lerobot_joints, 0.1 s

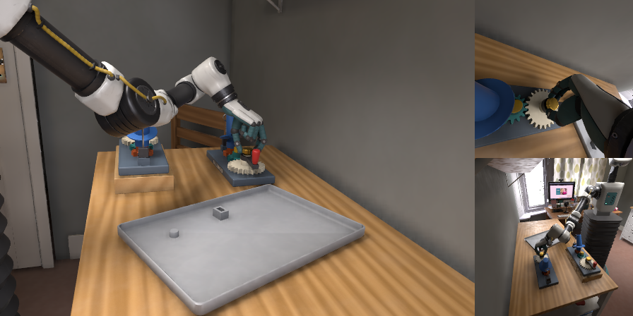R joints 39 30 58 -13 -94 81, 478 -596 83, -3 0 -100, -18 -98 0, 22, tips 14 29 124, 24 65 126, 6 66 125, -10 43 56, -22 42 51. Torso joints 334. Base. Camera -493 -558 354, 96 -1 -29, 0 -100 4
{"j1.pos": 38.7, "j2.pos": 30.2, "j3.pos": 58.1, "j4.pos": -13.3, "j5.pos": -94.3, "j6.pos": 80.6, "grip.pos": 23, "thumb_x.pos": 14.5, "thumb_y.pos": 29.0, "thumb_z.pos": 123.6, "index_x.pos": 23.8, "index_y.pos": 64.8, "index_z.pos": 125.5, "middle_x.pos": 5.9, "middle_y.pos": 66.4, "middle_z.pos": 125.0, "ring_x.pos": -10.0, "ring_y.pos": 42.5, "ring_z.pos": 55.8, "little_x.pos": -21.7, "little_y.pos": 41.6, "little_z.pos": 50.9, "t1.pos": 334.4, "forward.pos": 0.0, "left.pos": 0.0, "turn_left.pos": 0.0}

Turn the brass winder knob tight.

{"j1.pos": 48.9, "j2.pos": 27.6, "j3.pos": 41.9, "j4.pos": -18.8, "j5.pos": -97.6, "j6.pos": 94.2, "grip.pos": 7, "thumb_x.pos": 15.6, "thumb_y.pos": 42.3, "thumb_z.pos": 119.8, "index_x.pos": 22.2, "index_y.pos": 56.5, "index_z.pos": 123.2, "middle_x.pos": 5.8, "middle_y.pos": 59.0, "middle_z.pos": 122.2, "ring_x.pos": -10.5, "ring_y.pos": 42.1, "ring_z.pos": 56.3, "little_x.pos": -21.3, "little_y.pos": 41.6, "little_z.pos": 50.9, "t1.pos": 334.5, "forward.pos": -0.1, "left.pos": -0.1, "turn_left.pos": 0.0}
